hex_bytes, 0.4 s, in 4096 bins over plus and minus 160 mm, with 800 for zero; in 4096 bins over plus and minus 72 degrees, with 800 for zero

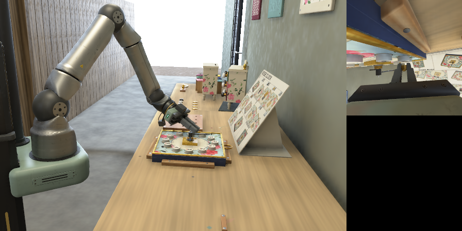R 97 394 1184, 74 46 -48, 55 0 84, 12. Base. Camera 453, 1 28 96, 100 -3 0

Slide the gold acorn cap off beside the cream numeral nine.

847809829800800800FFF800800800
